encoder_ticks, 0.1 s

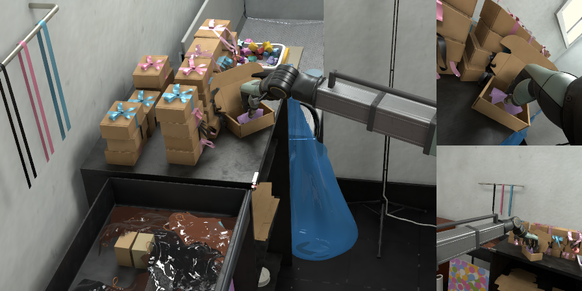R joints 62 96 127 127 -28 -52 37, 375 -729 44, 0 -24 -97, 0 -97 24, 0, tips 13 41 125, 22 51 126, 4 51 126, -12 47 122. Torso joints 536. Camera 1302 783 1183, -39 -72 -57, -85 52 -8
2748,3140,127,127,1732,1458,2467,0,13,41,125,22,51,126,4,51,126,-12,47,122,536

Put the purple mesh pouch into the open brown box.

2748,3148,127,127,1734,1451,2463,0,16,36,123,21,60,125,4,63,126,-13,65,122,536
